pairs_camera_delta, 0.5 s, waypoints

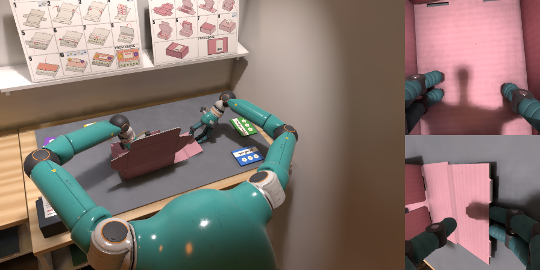R -37 16 1399, -62 73 29, 61 21 77, 37, tips 0 -27 145, 12 27 147, -12 27 146. L -258 95 1293, 17 57 80, 39 71 -59, 70, tips 0 44 145, 12 -43 147, -12 -43 147. Base. Camera 1024, 13 -71 -69

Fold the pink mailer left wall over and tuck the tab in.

R: position x=-8 y=-5 z=-13 rotation rx=-9.4 ry=-12.3 rz=+10.5 grip=-1 thumb thumb_x=+0 thumb_y=+0 thumb_z=+0 index index_x=+0 index_y=-1 index_z=+1 middle middle_x=+0 middle_y=-1 middle_z=+0 | L: position x=-1 y=+10 z=+7 rotation rx=-0.7 ry=+0.1 rz=+0.0 grip=+4 thumb thumb_x=+0 thumb_y=+3 thumb_z=+0 index index_x=+0 index_y=+0 index_z=+0 middle middle_x=+0 middle_y=-3 middle_z=+1 | base forward=+0 left=+0 turn_left=+0.0
